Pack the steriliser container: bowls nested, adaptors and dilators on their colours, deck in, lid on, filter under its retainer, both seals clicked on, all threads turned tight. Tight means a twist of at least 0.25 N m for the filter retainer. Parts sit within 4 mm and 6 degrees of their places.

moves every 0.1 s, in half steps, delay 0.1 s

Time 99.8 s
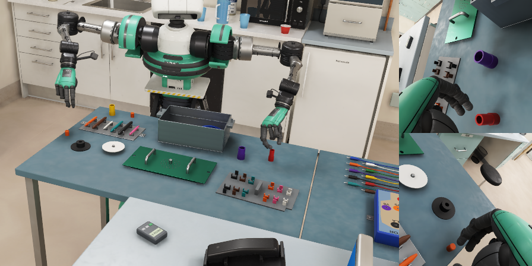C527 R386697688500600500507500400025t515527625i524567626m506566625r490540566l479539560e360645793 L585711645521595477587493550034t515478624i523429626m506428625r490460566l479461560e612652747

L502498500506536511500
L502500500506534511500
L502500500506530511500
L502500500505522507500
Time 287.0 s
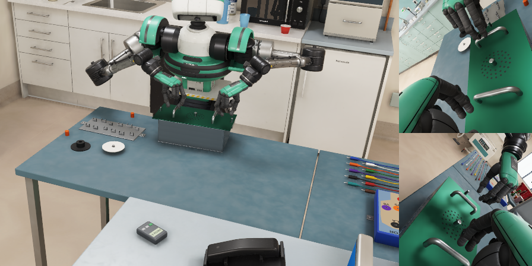C527 R486689682513597482595482474029t516522625i523566626m506566625r490540566l478539559e402683746 L541691665497600491596506527023t515472625i524434625m506434626r490460566l478461560e631649727

R412524444509510505500 L527508470504462501500
R410530444509510505500 L527508470504462499500
R410530444509508507500 L527506470504464499500
R410530444509508507500 L527506470504464501500
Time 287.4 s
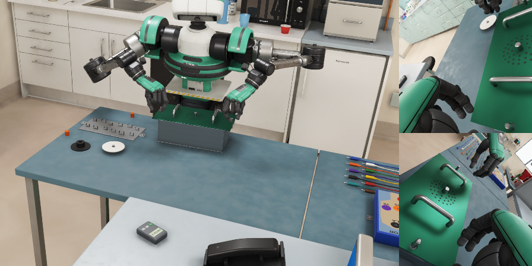C527 R467694671509599489594488467024t515527625i523566626m506566625r490540566l478539559e401682747 L547692658499600494585504553023t515472625i524434625m506434626r490460566l478461560e632649729

R412530442507510507500 L529506470504462501500
R412530444507510507500 L529508472504462501500
R412530444509508507500e508478477 L527508472504464499500
R412532444509508507500 L524506473504466499500
